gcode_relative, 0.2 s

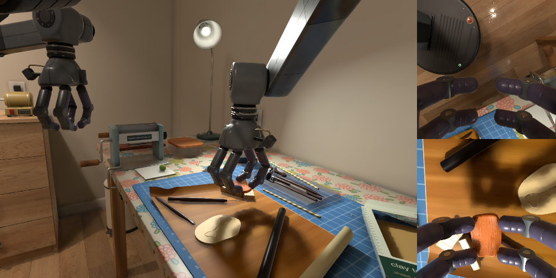R 407 -446 799, 0 0 -100, -78 63 0, 26, tips 22 -22 156, 22 23 156, -22 22 156, -22 -22 156. L 355 -1 922, 0 0 -100, 97 26 0, 19, tips 22 19 156, 22 -19 156, -22 -19 156, -22 20 155. Camera -145 -489 1047, 95 22 -22, 23 -97 4

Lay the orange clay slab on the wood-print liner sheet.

T1 G91 G1 X-12.0 Y-31.4 Z-15.1 A0.0 B-0.1 C1.0 S24.6
T2 G91 G1 X0.0 Y0.0 Z0.0 A0.0 B0.0 C0.0 S19.6
